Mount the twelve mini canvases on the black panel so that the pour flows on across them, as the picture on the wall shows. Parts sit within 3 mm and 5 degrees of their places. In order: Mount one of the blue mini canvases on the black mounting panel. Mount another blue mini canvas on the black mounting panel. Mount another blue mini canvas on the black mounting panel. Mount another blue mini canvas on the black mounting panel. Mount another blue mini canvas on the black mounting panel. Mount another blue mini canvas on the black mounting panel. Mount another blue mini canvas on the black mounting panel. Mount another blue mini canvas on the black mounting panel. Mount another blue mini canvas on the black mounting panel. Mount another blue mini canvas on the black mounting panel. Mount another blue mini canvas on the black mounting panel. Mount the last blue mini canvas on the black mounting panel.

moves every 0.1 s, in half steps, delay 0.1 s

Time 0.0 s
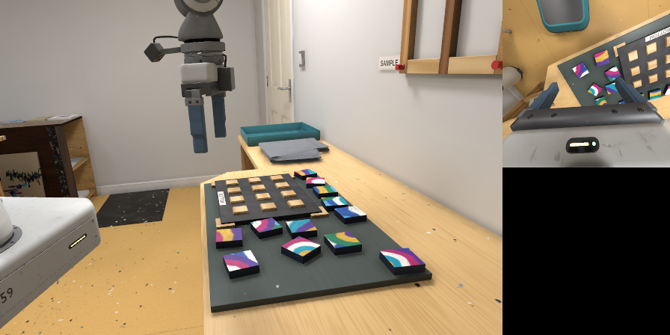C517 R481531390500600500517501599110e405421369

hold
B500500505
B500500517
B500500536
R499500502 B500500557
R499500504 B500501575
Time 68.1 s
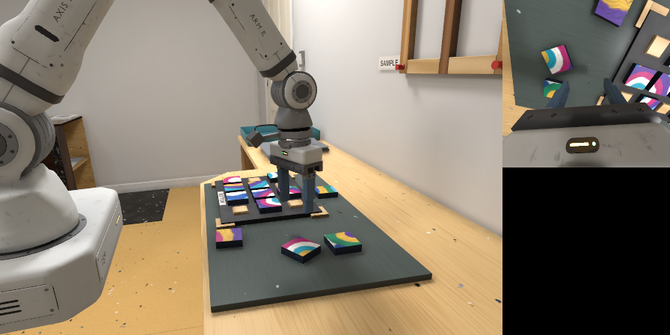C517 R518571404500600500444500583066e463438389

R500526425498478499500
R498524449499484502500
R499518468500490500500
R500510485498494499500
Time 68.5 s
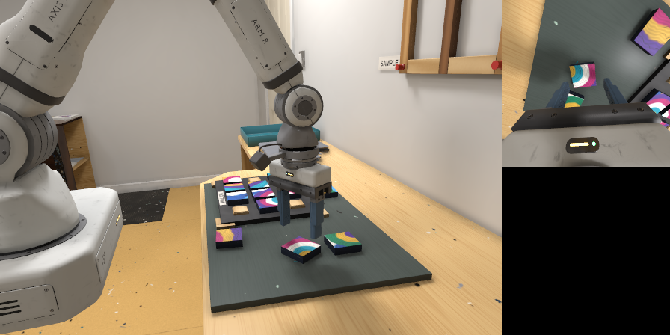C517 R518576392500600500435499576066e466439384

hold
hold
hold
R500514500
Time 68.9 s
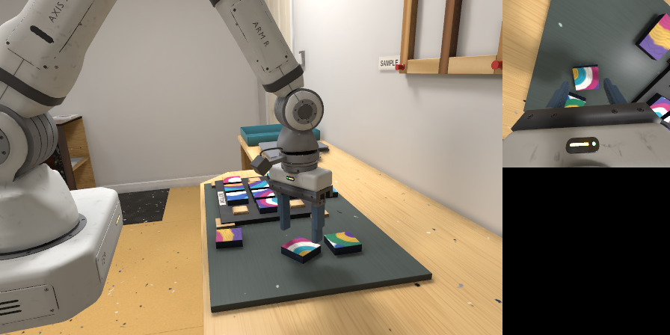C517 R518577391500600499433500575066e467440383

R499528502500502500500
R500536500
R500532500
R500524500
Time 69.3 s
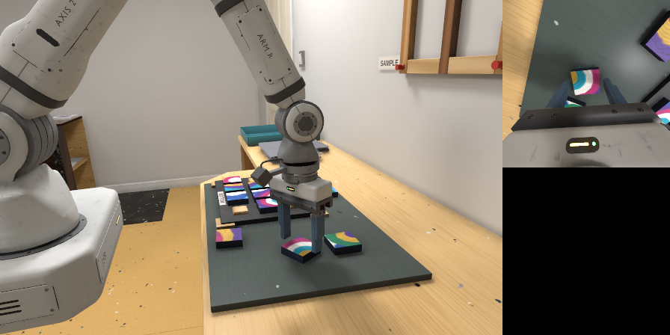C517 R518583391500600499434500575066e470443384

R500516500
hold
hold
hold
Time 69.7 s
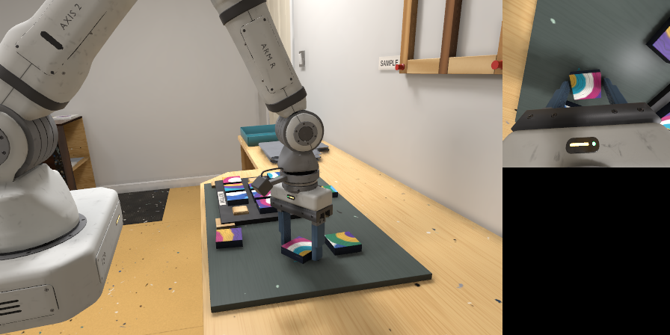C517 R518586391500600499434500575066e473445384

R500500500500500500479
hold
hold
hold
hold
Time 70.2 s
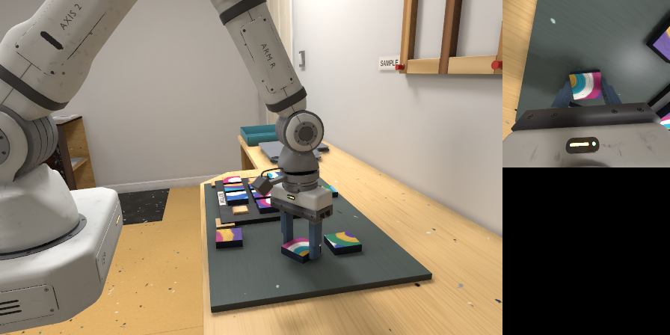C517 R518586391500600499434500575054e473445384

hold
R498488499
R498470499
R500458506500510500500
